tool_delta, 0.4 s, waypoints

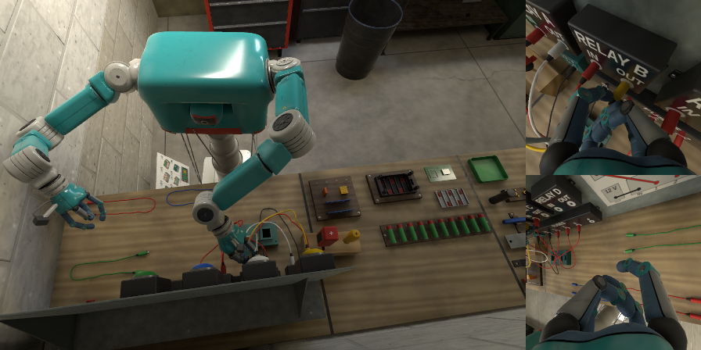R -463 752 199, 41 80 -43, -56 60 57, 0, tips 0 22 80, 15 0 123, 0 -8 98, -15 0 123. L -32 822 102, 50 68 -54, -22 -50 -84, 0, tips 0 -22 80, 9 0 119, 0 8 97, -10 0 120. Base. Camera 1860, 1 91 42, 100 -1 0

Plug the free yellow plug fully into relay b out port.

R502500502500500500500t500501505i500500500m500490490r500500500 L500507508499515512500t500499505i483500490m500509489r518500488 B500500500
